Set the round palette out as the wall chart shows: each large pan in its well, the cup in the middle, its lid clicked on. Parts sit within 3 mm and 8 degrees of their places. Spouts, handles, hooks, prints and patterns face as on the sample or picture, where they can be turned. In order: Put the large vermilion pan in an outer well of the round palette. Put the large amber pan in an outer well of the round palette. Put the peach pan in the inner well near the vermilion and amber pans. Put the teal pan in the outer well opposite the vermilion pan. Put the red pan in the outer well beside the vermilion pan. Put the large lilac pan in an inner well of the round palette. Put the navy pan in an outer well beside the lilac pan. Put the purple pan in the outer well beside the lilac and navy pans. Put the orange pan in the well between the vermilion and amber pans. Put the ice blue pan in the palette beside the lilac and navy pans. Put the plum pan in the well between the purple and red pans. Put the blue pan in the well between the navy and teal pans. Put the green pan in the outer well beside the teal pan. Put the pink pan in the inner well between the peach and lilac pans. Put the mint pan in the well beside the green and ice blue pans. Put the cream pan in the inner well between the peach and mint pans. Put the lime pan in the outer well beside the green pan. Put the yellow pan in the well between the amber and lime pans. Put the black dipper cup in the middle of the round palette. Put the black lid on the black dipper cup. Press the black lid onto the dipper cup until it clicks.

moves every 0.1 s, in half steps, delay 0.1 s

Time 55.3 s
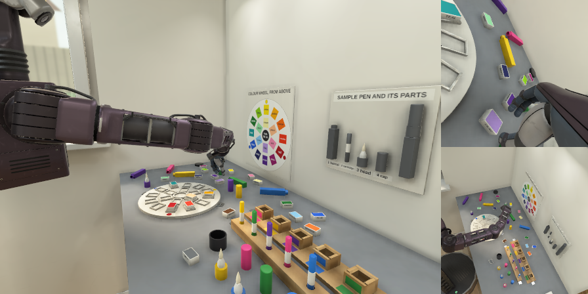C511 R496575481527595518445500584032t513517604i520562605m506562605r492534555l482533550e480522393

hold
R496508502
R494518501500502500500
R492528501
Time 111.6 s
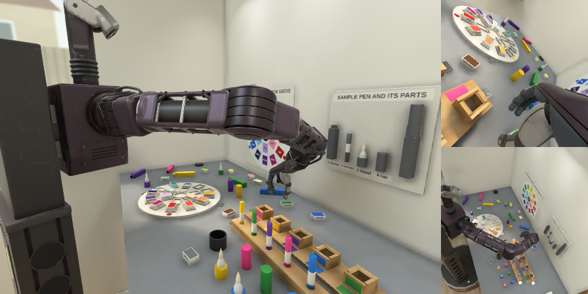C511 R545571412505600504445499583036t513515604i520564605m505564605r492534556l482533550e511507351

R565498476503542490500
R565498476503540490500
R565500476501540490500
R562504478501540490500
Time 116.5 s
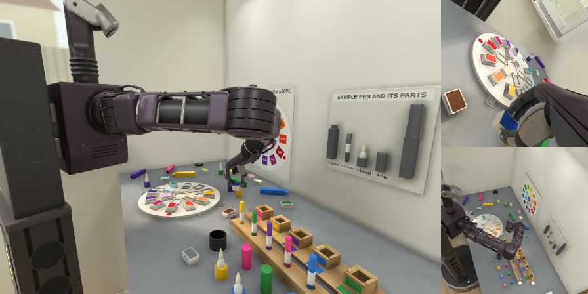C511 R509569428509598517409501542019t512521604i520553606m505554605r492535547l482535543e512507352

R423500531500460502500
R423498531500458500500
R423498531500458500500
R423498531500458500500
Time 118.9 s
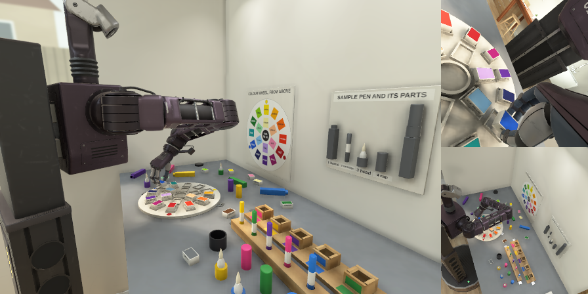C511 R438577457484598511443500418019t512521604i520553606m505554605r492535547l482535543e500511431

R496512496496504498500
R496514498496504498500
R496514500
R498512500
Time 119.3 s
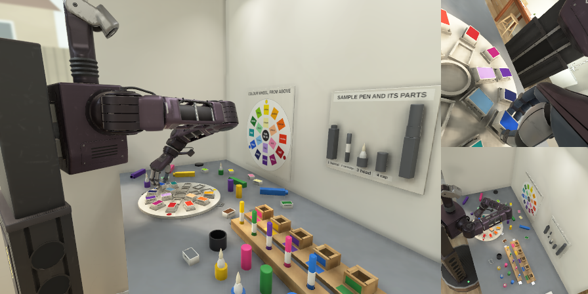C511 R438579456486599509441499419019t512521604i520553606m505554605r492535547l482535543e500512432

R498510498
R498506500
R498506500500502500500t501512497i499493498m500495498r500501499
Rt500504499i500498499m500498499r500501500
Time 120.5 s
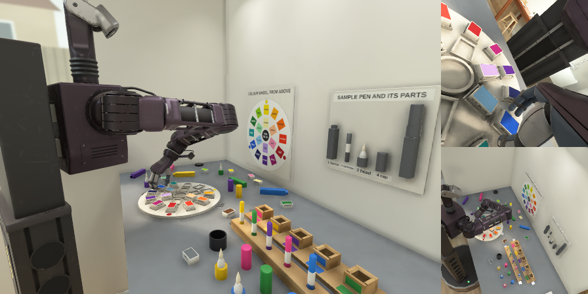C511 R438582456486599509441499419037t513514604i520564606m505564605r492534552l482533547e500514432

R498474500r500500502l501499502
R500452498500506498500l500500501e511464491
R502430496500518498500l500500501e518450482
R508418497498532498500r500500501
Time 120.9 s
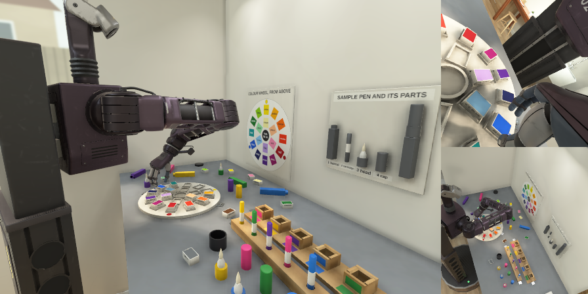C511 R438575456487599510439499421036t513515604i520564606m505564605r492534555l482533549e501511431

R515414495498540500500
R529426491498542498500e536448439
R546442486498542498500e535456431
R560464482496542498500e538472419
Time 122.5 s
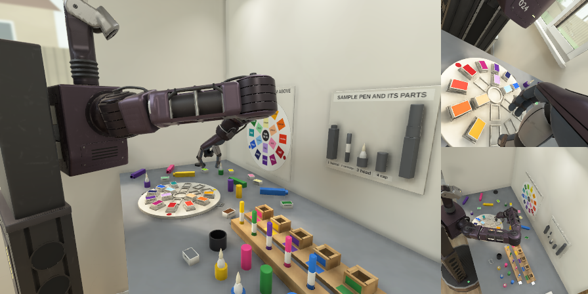C511 R490556441501600509403499522036t513515604i520564606m505564605r492534555l482533550e517499373

R580500478498542500500
R580498479498542500500
R580500478496542500500
R580500478496542500500
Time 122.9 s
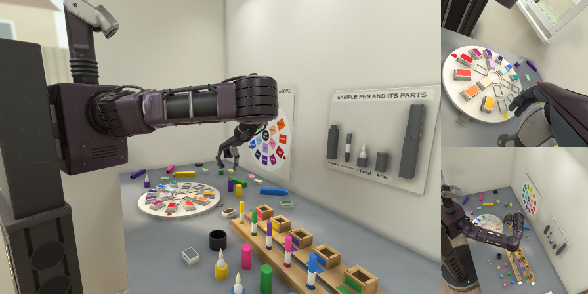C511 R508556436503600506415499553036t513515604i520564606m505564605r492534555l482533550e514501360

R580500478496542500500
R580498479498544500500
R578498479498542500500
R580500478498542502500e493496485
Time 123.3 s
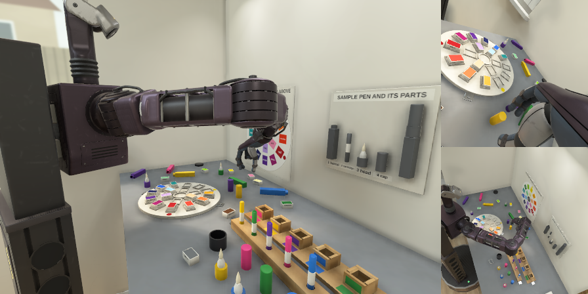C511 R524556432503600504434500575036t513515604i520564606m505564605r492534555l482533550e513503356

R580500478498542502500
R580504479498542502500
R576516479498542502500
R570532481498542500500
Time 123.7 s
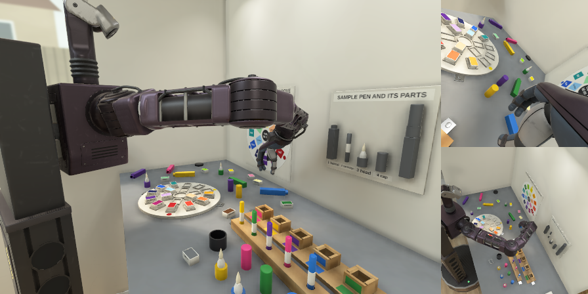C511 R540558427502600501458499591036t513515604i520564606m505564605r492534555l482533550e513503355

R564546482498544500500
R552558485500542502500
R537566489500540502500
R523562494500534500500
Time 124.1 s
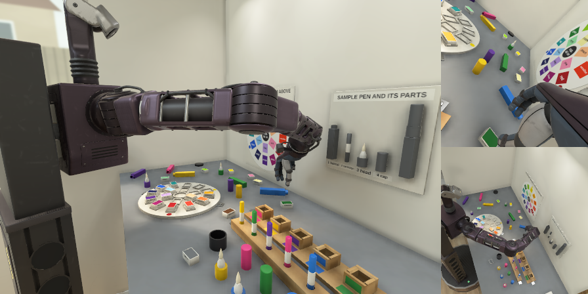C511 R551569424500600501486499599036t513515604i520564606m505564605r492534555l482533550e513506356

R510546497500526500500
R502528500500516500500
hold
hold
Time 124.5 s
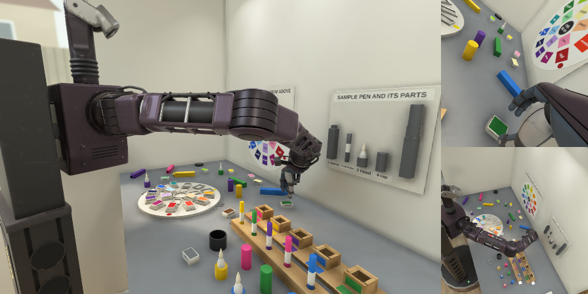C511 R553575423500600500498500600036t513515604i520564606m505564605r492534555l482533550e513508356

R498498500
hold
R498500500
R498510502
R498520504
R500528504
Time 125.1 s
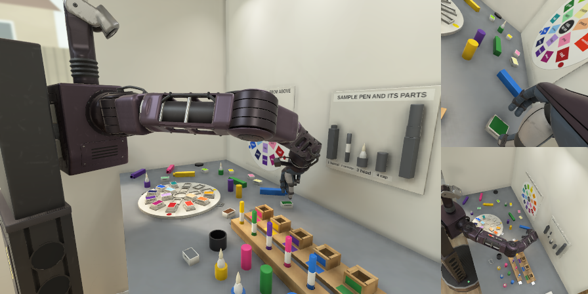C511 R553577423500600500498500600036t513515604i520564606m505564605r492534555l482533550e513509357

R500530504
R500528502
R498524500t500505500i500494500m500495500e505502513
R496516500e503502508
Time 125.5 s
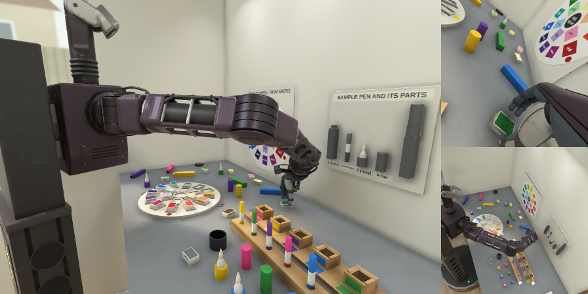C511 R554582424500600500498500600036t513515604i520564606m505564605r492534555l482533550e514510358

R498508502t500505500i500493500m500495500
Rt500504500i500493500m500495500
R498500500t500504500i500493500m500495500
Rt500504500i500493500m500495500
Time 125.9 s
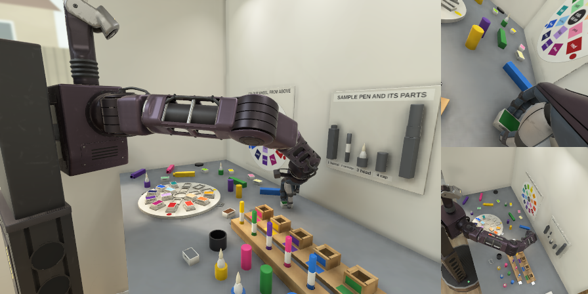C511 R553585424500600500498500600024t513520605i520556606m505557605r492534555l482533550e514511360

Rt500499500i500499499m500495500
Rt500505499i499496498m500499499
R498492500t501512497i499494498m500497498r500500498l501500499
R498478502t502518495i498492498m500496497l501500498
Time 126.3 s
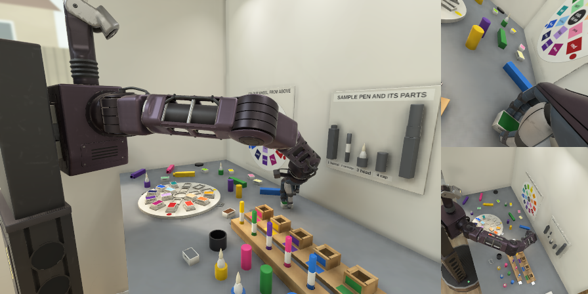C511 R553585424500600500498500600021t512520605i520553605m505554605r492534555l482533550e514510359

R485458507500494500500i498491498m500494498r500500497
R464442517500486500500i498490497m500493498l501500498
R443436527500476500500r500500498l501500498
R427444533500468500500r500500498
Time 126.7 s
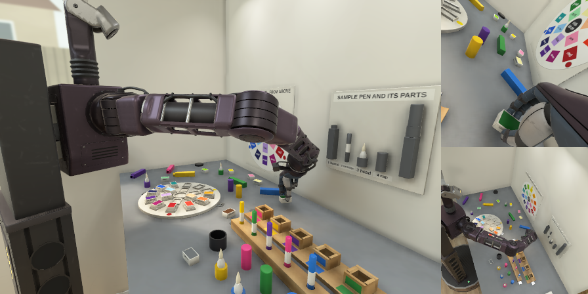C511 R550576426500600500492500600019t512522604i520553606m505554605r492534552l483533548e513507356

R416456538500462500500r500500498l500500498e500482502
R412466542500460500500
R409474544500460500500r500500498l500500498
R409482544500460502500
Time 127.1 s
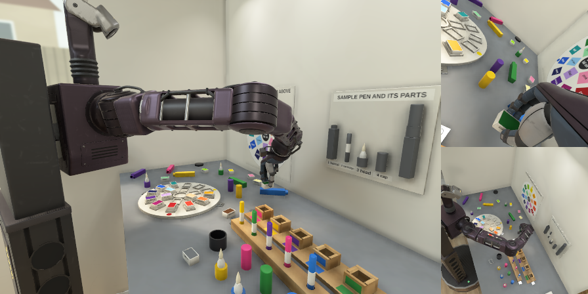C511 R536569432501600500471500596019t512522604i520553606m505554605r492533551l483533546e513504356

R409488544500460502500
R409492544500460500500r500501498l500501499e510490539
R407496545500460500500e511486549
R407498543500462500500
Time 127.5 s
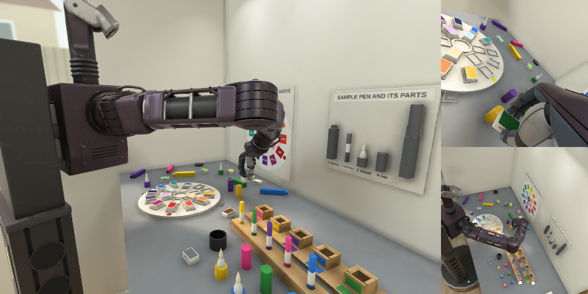C511 R516566442501600500443500582019t512522604i520553606m505554605r492534548l482533544e516502365

R407498543500462500500
R407500543500460500500i499490497r499501499l500501499
R407498543500460502500e505492571
R407500543500460502500
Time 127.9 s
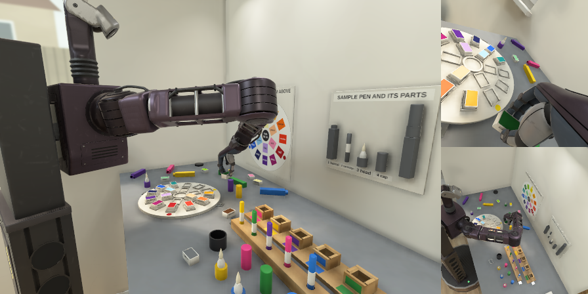C511 R498566451501600500423501564019t512522604i520553606m505554605r492535547l482534543e517501378

R409500544500462500500
R407504543500460500500
R407510543500460500500e491506590
R409516544500460500500e485508593
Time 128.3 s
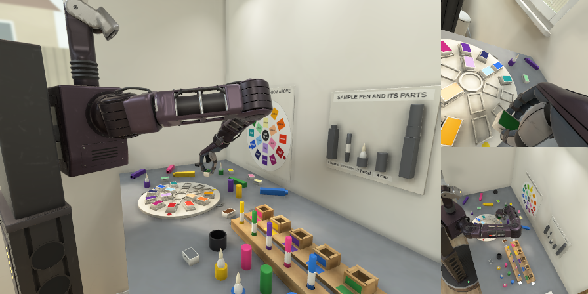C511 R483566458501600500410501544019t512522604i521553606m506554605r491535547l482535543e517500390

R414526540500462502500e479514592
R420538537502464502500
R439540526502468500500
R464536517502478500500
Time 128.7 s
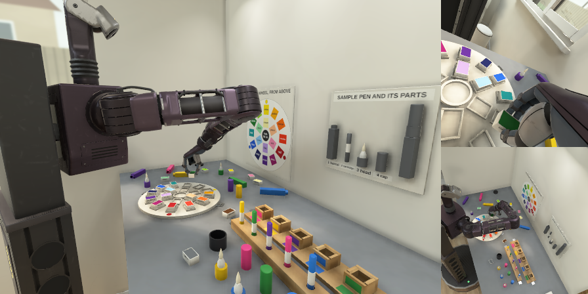C511 R464572467500600500401500516019t512522604i521553606m506554605r491535547l482535543e512505412

R485526507500488500500
R494512501
hold
hold
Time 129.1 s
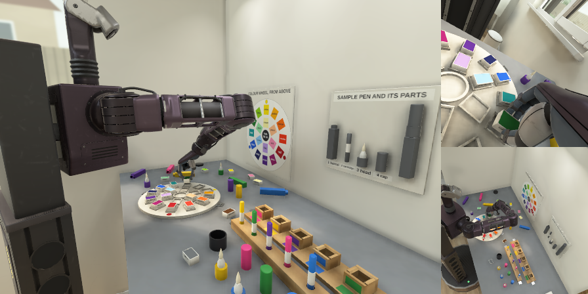C511 R462577468500600500400500508019t512522604i521553606m506554605r491535547l482535543e511508414

R498500500
hold
R498506500498504502500
R498512502496508502500
R496516502496508502500
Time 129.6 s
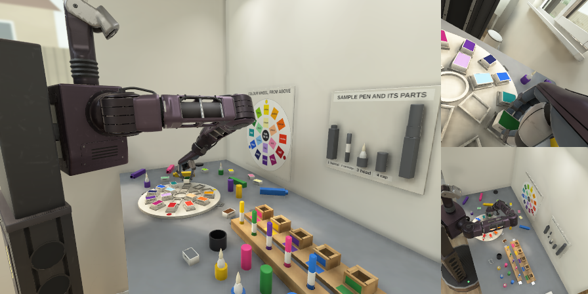C511 R461578468499600499401499510019t512522604i521553606m506554605r491535547l482535543e511509414

R496514502498506502500
R498512500
R498510500
R498506500
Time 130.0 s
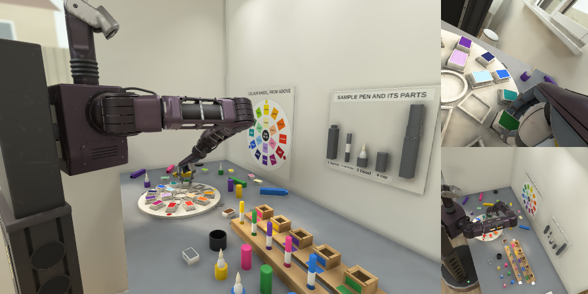C511 R461580469498600498401498514019t512522604i521553606m506554605r491535547l482535543e511510415

R498504500t502512498i499493498m499495498r500501500
R498504500t501504499i500498499m500498499
Rt500499500i500501500m500501500r500499500
Rt500497500i500503500m500503500r500499500
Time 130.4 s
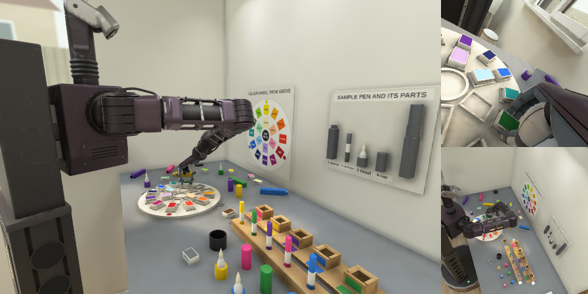C511 R461581469498600498401498514020t513521605i521553606m505554605r491536547l482535543e511511415

R498500500t500496500i500505500m500505500
Rt500492500i499512500m500510500r500500503l500500502
Rt500496500i499509500m500507500r500499503l500499502
Ri499505499r500499506l500498505
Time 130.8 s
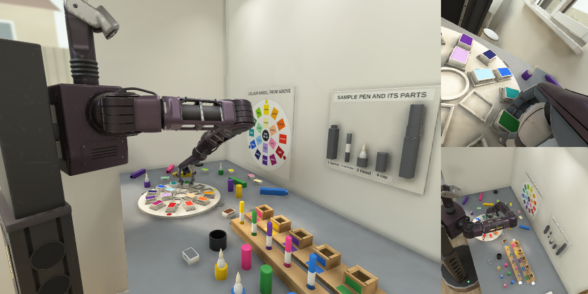C511 R461582469498600498401498514031t512516605i521559606m505560605r492534548l482535543e511512415

Rt500501500l500499503
R498492500
R500478500r500500502l501500501e502482496
R510464505500506500500l501500501e505470492
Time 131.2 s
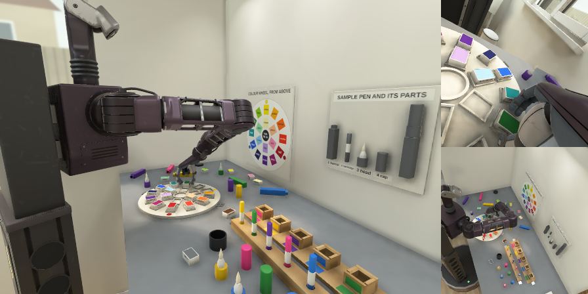C511 R461581469498600498401498514037t512515605i520564605m505564605r492533553l482533547e511510415

R525460510500516500500r500500502l500500501e507474485
R537466516498528500500l500500501e510478475
R537476516498536500500l500500501
R535484515498540500500l500500501
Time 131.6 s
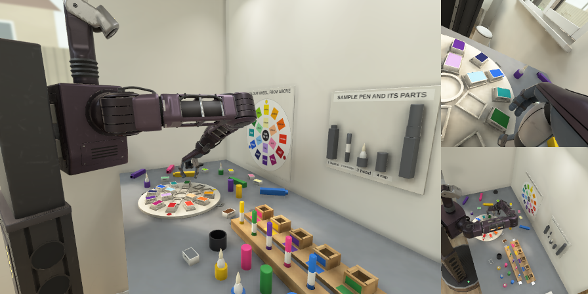C511 R467574471498600497404498526037t512515605i520564605m505564605r492533555l482533549e512506411

R531490513498540500500
R533492515498542500500
R533492515498542500500l501500501
R535494515498542502500e503480486
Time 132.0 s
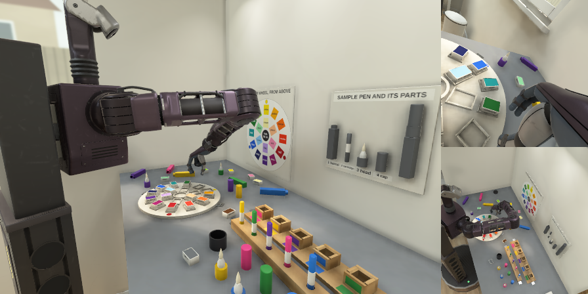C511 R473572473497600497413499549037t512515605i520564605m505564605r492533556l482533549e514504407

R533496513498540502500
R535498513498542500500
R535498513498540500500
R533498513500540502500
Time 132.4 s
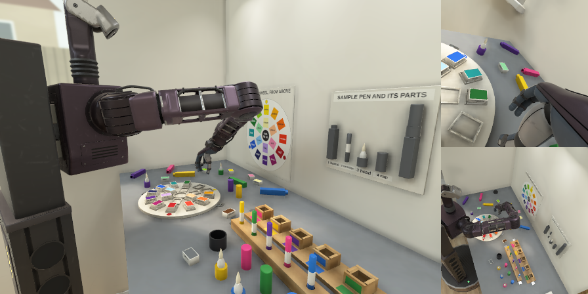C511 R480572476495600496430499571037t512515605i520564605m505564605r492533556l482533550e514500405

R533498515500540502500
R533500513500542500500
R535500515498542500500e501490494
R533500513498542502500e503500490
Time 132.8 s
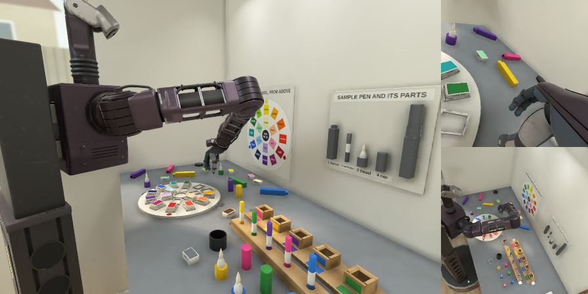C511 R488571479492600498455499590037t512515605i520564605m505564605r492533556l482533550e514496403

R535500513500542502500e503502490
R535498513500540502500e500496496
R533498515500540502500e500498498
R533498515500542502500e503506494
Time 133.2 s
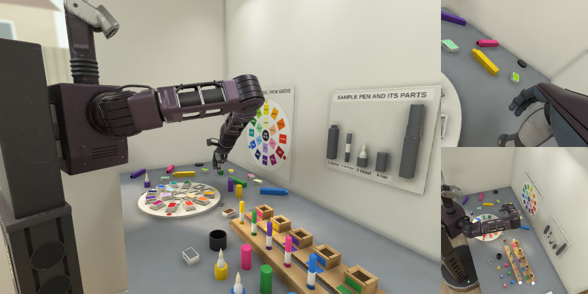C511 R495571482490600499482499598037t512515605i520564605m505564605r492533556l482533550e514496402

R533498513500542502500e505518490
R535498513500542502500e505522490
R535500513500542502500e505524492
R535500515500542502500e502518498
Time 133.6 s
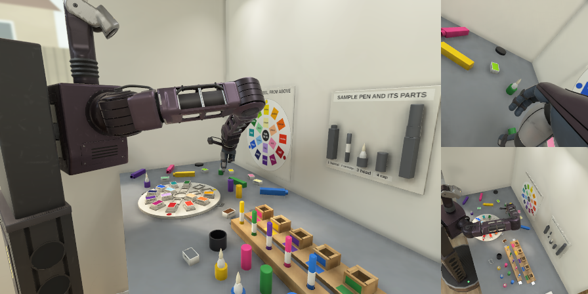C511 R502571485489599502510499600037t512515605i520564605m505564605r492533556l482533550e515500401

R535498513500542502500e500510504
R533500513502542502500
R533496513502542502500
R533498513502542502500
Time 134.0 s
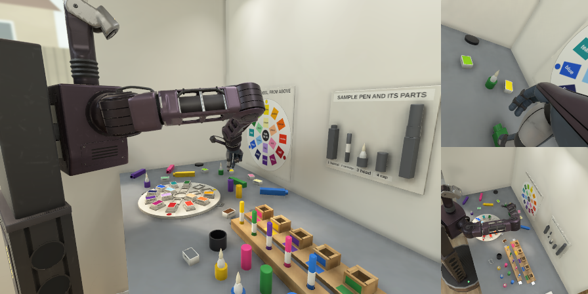C511 R508571487488599505534500594037t512515605i520564605m505564605r492533556l482533550e515502402

R533498513502542500500
R533500513502542500500
R533500513502540502500
R533498513502540502500
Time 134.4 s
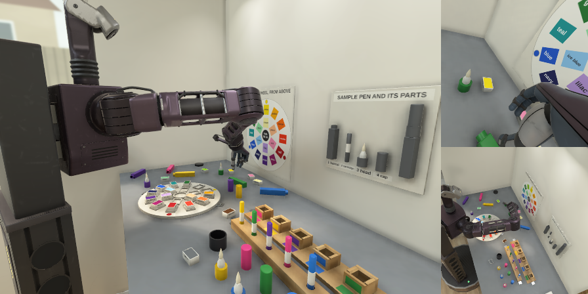C511 R516571490489599510562499579037t512515605i520564605m505564605r492533556l482533550e514505405

R531500513502542502500e491500527
R533498513502542500500e491502527
R533498515502540500500e489502531
R533502513502540500500e489510529
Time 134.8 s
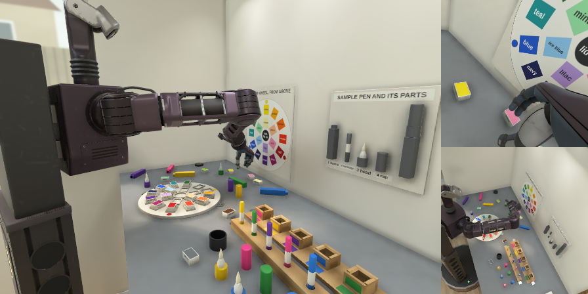C511 R522571493490599514579500561037t512515605i520564605m505564605r492533556l482533550e513505408

R531506513502540500500
R529508513502542500500
R527512511502540500500
R519512510502532500500
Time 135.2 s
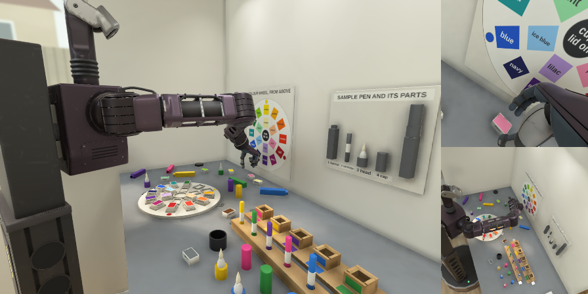C511 R530573496494598517594500534037t512515605i520564605m505564605r492533556l482533550e510508416

R512512505502524500500
R504508502500514500500
hold
R498500500500502498500
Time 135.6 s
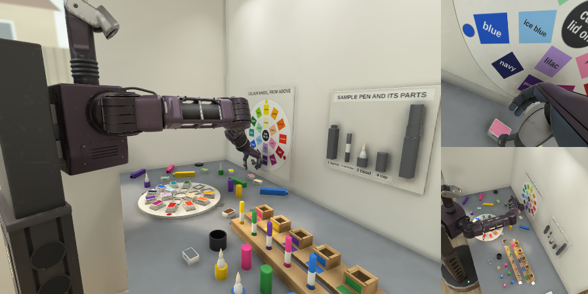C511 R533575497496598519598500519037t512515605i520564605m505564605r492533556l482533550e508510419

hold
hold
R498510500
R498520500500498500500
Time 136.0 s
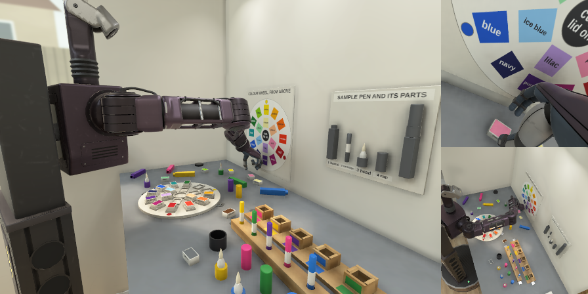C511 R533575497497598519598500519037t512515605i520564605m505564605r492533556l482533550e508511419

R498528500
R498530500
R496530500
R496524500t500505500i500496500m500495500e495510508
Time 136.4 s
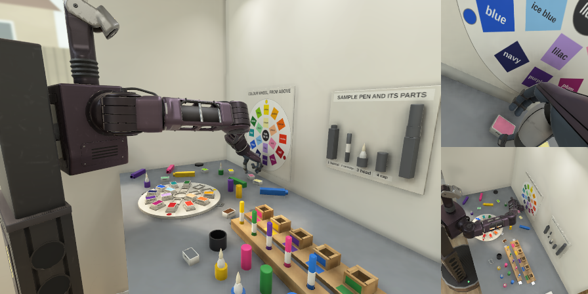C511 R533580497496598519598500520037t512515605i520564605m505564605r492533556l482533550e508513420

R498516500
R498508500t500505500i500496500m500495500
Rt500505500i500496500m500495500
Rt500504500i500496500m500495500
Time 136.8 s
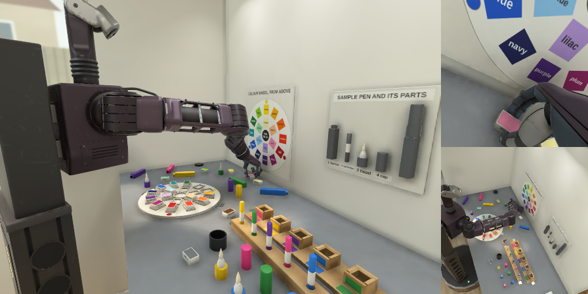C511 R533584497496598519598500520028t513519605i520560605m505559605r492533556l482533550e507515421

Rt500505500i500496500m500495500
Rt500500499i500496501m500499500
Ri500496500
R498490500t500505499i500499500m500497499
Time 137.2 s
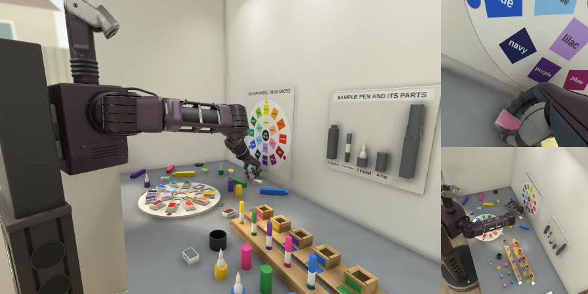C511 R533584497496598519598500520022t513522605i520556605m505556606r492533556l482533550e507515421

R496476498t501512498i499498499m500494498r500501498l500500498
R489460491500494500500t502517496i499496498m500492497r500500497
R478450480500482500500t501516496i499494498
R468450473500470500500i499493498m499491497r500500498l500500498
